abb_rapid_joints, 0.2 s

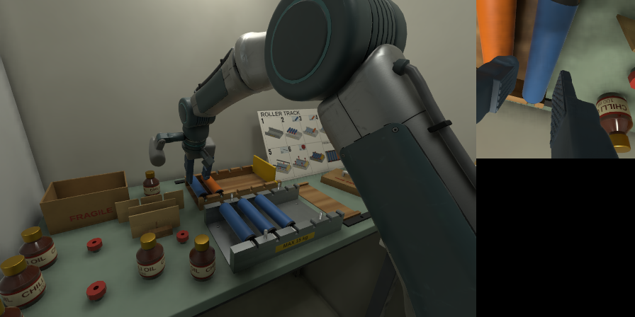R joints -5 34 79 -3 44 8, 743 47 71, 38 -1 -92, 2 100 0, 38. Torso joints 22. Base. Camera 117 223 377, 82 -46 -34, -48 -88 3
MoveAbsJ [-4.6,33.7,79.3,-3.5,44.4,8.0], vmax, fine, tool0;
g_MoveTo 37.9;
Set_torso [22.2];
Set_base [0.0,0.0,0.0];

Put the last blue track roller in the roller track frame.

MoveAbsJ [-4.6,33.7,79.3,-3.5,44.6,8.0], vmax, fine, tool0;
